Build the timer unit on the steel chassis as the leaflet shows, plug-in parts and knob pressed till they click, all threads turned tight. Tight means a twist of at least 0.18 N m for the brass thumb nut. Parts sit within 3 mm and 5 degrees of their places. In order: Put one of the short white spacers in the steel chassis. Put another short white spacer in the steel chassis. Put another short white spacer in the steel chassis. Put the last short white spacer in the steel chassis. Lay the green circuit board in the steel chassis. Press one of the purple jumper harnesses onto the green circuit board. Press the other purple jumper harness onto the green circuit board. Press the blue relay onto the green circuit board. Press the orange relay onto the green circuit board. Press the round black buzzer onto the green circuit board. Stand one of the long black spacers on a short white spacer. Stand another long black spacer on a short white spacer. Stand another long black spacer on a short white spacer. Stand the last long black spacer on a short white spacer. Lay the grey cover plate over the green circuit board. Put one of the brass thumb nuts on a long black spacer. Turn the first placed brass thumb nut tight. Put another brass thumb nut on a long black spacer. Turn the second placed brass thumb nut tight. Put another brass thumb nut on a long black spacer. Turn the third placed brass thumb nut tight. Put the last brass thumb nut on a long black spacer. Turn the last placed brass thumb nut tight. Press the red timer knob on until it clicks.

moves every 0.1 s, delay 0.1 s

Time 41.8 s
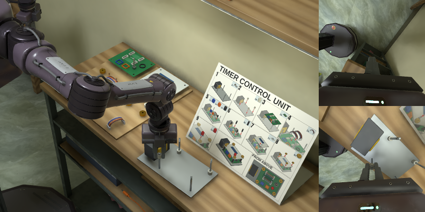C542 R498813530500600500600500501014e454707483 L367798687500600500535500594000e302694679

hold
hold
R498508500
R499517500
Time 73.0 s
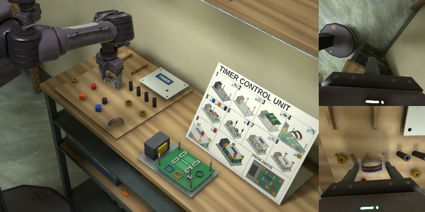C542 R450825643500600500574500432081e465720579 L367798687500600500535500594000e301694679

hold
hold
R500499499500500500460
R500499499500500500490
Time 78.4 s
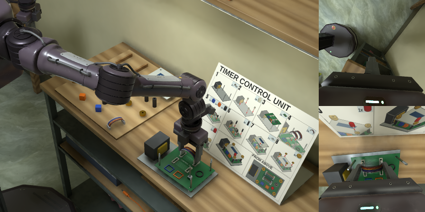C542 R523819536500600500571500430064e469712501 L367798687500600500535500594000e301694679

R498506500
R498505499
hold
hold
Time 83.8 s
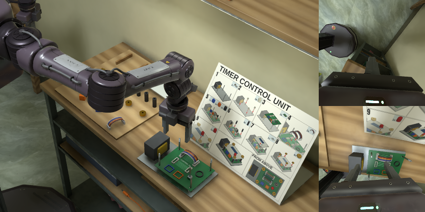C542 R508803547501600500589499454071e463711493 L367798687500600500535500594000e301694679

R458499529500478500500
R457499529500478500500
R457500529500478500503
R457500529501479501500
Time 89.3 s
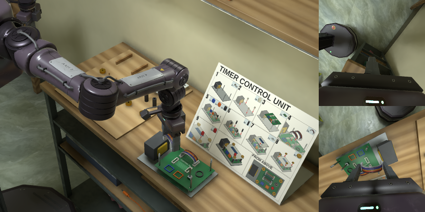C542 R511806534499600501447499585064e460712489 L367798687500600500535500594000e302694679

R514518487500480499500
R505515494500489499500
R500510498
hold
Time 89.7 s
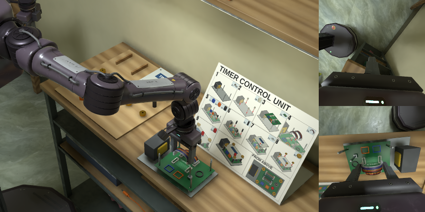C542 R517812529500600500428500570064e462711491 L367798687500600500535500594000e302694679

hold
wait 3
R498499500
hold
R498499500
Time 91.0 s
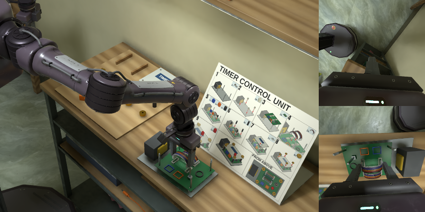C542 R517817529500600499428500569064e463711492 L367798687500600500535500594000e302694679

R498508500
R499506500
hold
R499502500
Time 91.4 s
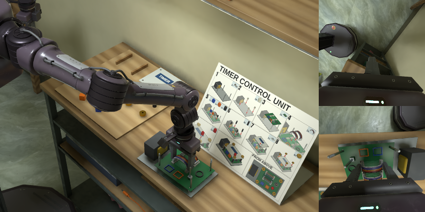C542 R517821529500600500428500569064e464712494 L367798687500600500535500594000e302694679

hold
hold
R499508500
R499514500
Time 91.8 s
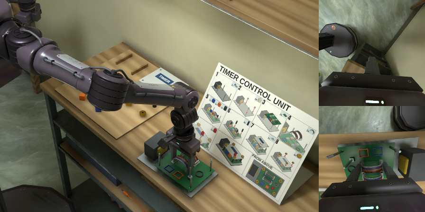C542 R517821529500600500428500569064e464712494 L367798687500600500535500594000e302694679

R498515500
hold
R498516500500500501500
R498514500
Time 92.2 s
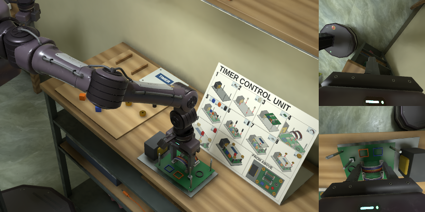C542 R517821529501600499428501570064e465711496 L366798687501600500535500594000e302694679

R498505500
R498497500
R498495500
R498495500
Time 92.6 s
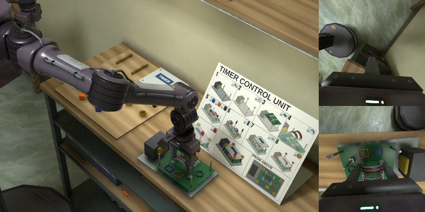C542 R517821529500600500428500569064e464712494 L368798687500600500535500594000e302694679

hold
hold
hold
hold
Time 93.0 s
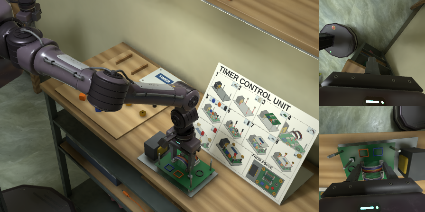C542 R517820529500600500428500569064e464711494 L367798687500600500535500594000e301694679

R498501500
R498502500500500500510
R498501500500500500507
hold
hold
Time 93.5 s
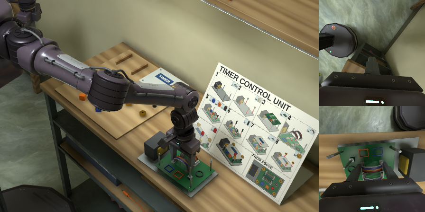C542 R517821529500600499428500569064e464711494 L367798687500600500535500594000e301694679

R499497500
R498486501
R495474504500499500496
R484470513500495500500
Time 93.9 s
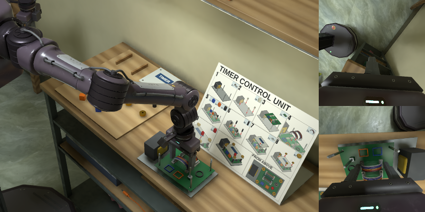C542 R517819529500600500428500569071e464711493 L367798687500600500535500594000e302694679

R473473523500492500497
R466483531500490500500
R462494535500490500496
R461499537500490500500
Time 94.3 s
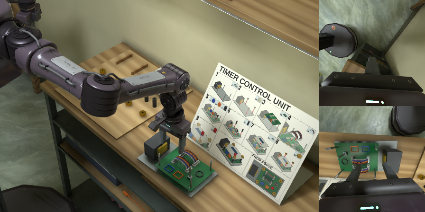C542 R505808541500600500420500559060e460711489 L367798687500600500535500594000e302694679

R460500536500490500496
R460499536500490501500
R460499536500490501496
R460499536501490500500
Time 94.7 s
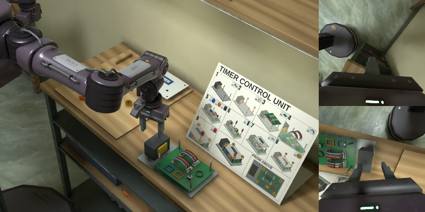C542 R490808555500600499412500548056e463711493 L367798687500600500535500594000e302694679

R460499536501490500496
R460499536500490500500e519498534 Le502499500
R461499536500490500497 Le501504501
R462499536500490500500
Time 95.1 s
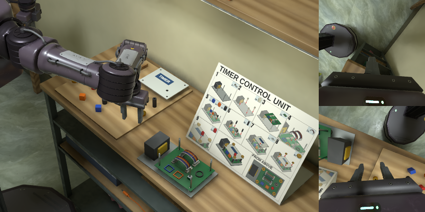C542 R472808572500600500406500534048e470711504 L367798687500600500535500594000e302694679

R459501536500490501496
R460501536501490500500
R461502535501490500496
R463507534500490500500
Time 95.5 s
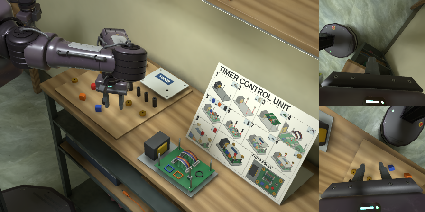C542 R455808588500600500402500519041e477710524 L367798687500600500535500594000e301695679

R466513531500491500500
R475518522501493501500
R486520512501494501500
R495513503
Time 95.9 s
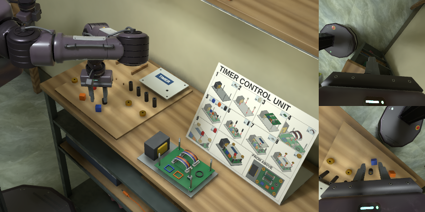C542 R441814602500600500400500505037e478714545 L367798687500600500535500594000e301695679

hold
R500499499
hold
hold
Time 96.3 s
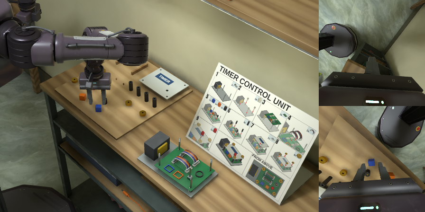C542 R440817603500600500400500502037e478716548 L367798687500600500535500594000e301695679

hold
R500500499
R501500499
hold
hold
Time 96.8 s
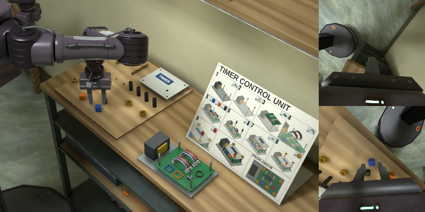C542 R440818603500600500400500502037e478716548 L367798687500600500535500594000e301695679

hold
R500507499500500499500e499501506
R499515499e498503510
R499516499e498506507
R500514499500500500462e498507505
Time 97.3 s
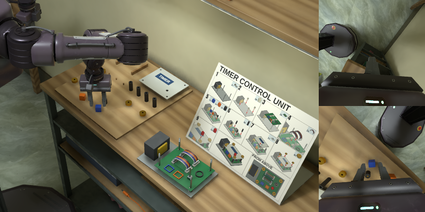C542 R440822603501600500400501502037e477718550 L367798687500600500535500594000e301695679

R500508499e498506504
R499503499
hold
hold
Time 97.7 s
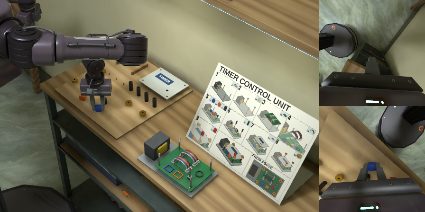C542 R440825603501600500400501502021e477719550 L367798687500600500535500594000e301695679

hold
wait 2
R500487498
R501473497
R504462494500502500500
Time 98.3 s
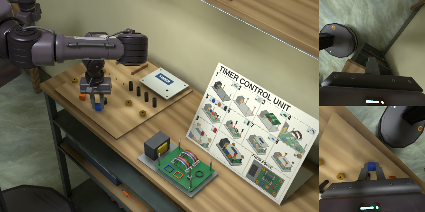C542 R440819602501600500400501502020e478716548 L367798687500600500535500594000e301695679

R508456489500504500500
R516459481500507500500
R523466473499509500500
R528477466499509500500
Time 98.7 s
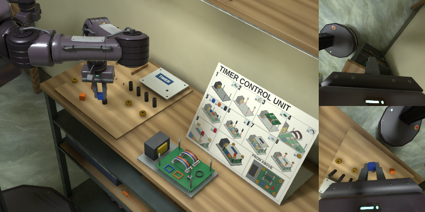C542 R447802595500600500401500512020e478709533 L367798687500600500535500594000e301695679

R532487462500509500500
R533494461500510500500
R533498461500510500500
R533499462500510500500
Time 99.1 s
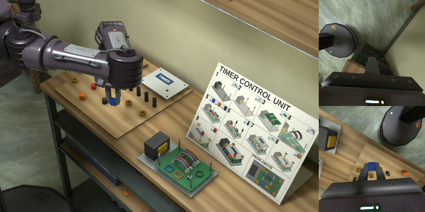C542 R462798578500600500404500527020e472709508 L367798687500600500535500594000e301695679

R532499461500509500500
R532500461499509499500
R533500461499510499500
R533499461500510500500e479505476
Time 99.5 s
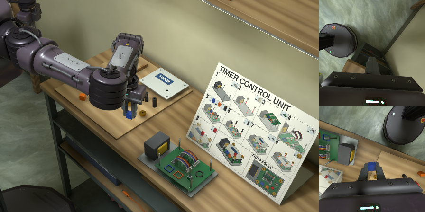C542 R475798562500600500408500539020e464710494 L367798687500600500535500594000e301695679

R532499461500509500500e481505479
R532500462500509499500e486498484
R532501461500510499500e489490489 Le502500500
R532503461500510500500e493490493
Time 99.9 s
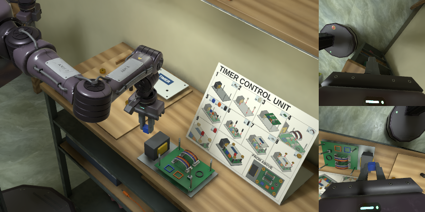C542 R491799543500600500416500554020e454710483 L367798687500600500535500594000e301695679

R532505463500509500500
R529513467500509499500
R524522470499509499500
R516525480499507499500
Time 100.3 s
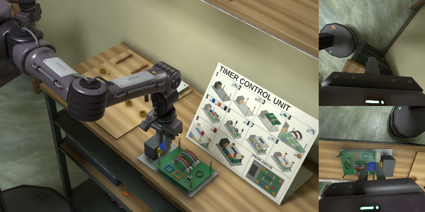C542 R504805527500600500424500565020e453708482 L367798687500600500535500594000e301694679

R507523491500505499500
R501517498500503499500
R498510500
R498503500
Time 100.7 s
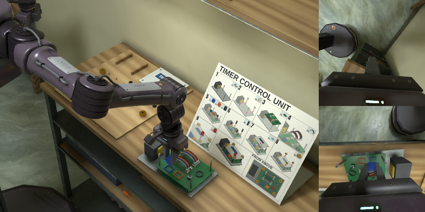C542 R507813525500600500428500569020e455708484 L367798687500600500535500594000e301694679

R498500500
hold
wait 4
R498498500
hold
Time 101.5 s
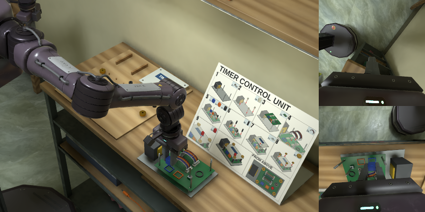C542 R506814525500600500428500569020e456708484 L367798687500600500535500594000e301694679

hold
hold
R498509500
R498518500
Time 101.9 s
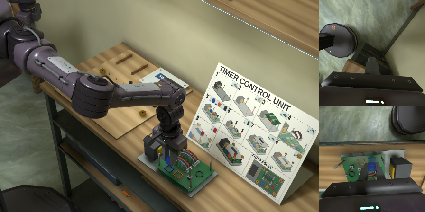C542 R506815525500600500428500569020e456708485 L367798687500600500535500594000e301694679

R498517500
R499512500
R499505500
hold
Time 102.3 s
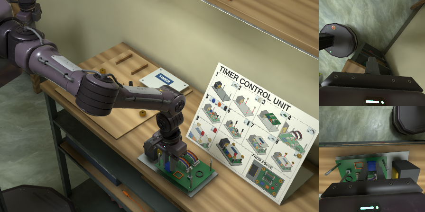C542 R506821525501600500428501569020e458709487 L367798687500600500535500594000e301694679

hold
hold
R498508500500500501500
R498515500
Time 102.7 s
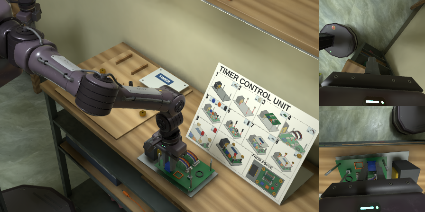C542 R506821525500600500428501569020e458709487 L367798687500600500535500594000e301694679

R498516499
R498516500
R498517500
R498515500
R498507499
